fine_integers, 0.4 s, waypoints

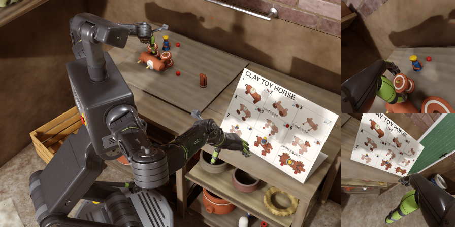R 353 -347 197, 0 0 -100, 100 0 0, 96, tips 15 -12 123, 21 106 124, 4 106 125, -13 107 122, -28 104 102. L 425 532 91, 21 7 -98, -21 -97 -12, 60, tips 15 -10 124, 23 -85 125, 6 -85 125, -10 -41 57, -22 -41 51. Base. Camera -204 -1163 1359, 28 66 -70, 91 -41 -3
35345,-34712,19710,-22213,-22197,-5,9600,1495,-1202,12307,2111,10563,12424,395,10632,12533,-1254,10667,12163,-2815,10435,10223,42460,53244,9086,-30110,3448,-3055,5994,1460,-1015,12447,2333,-8511,12542,598,-8507,12526,-996,-4142,5727,-2212,-4140,5119,0,0,0

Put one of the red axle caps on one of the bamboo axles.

35325,-34717,19717,-22208,-22191,-4,9600,1492,-1200,12307,2112,10562,12425,393,10631,12533,-1256,10666,12164,-2816,10434,10224,43011,53220,11066,-30194,3724,-2828,3896,1462,-2154,12446,2359,-7271,12543,597,-7291,12529,-995,-4045,6593,-2082,-3893,5874,8,-15,1
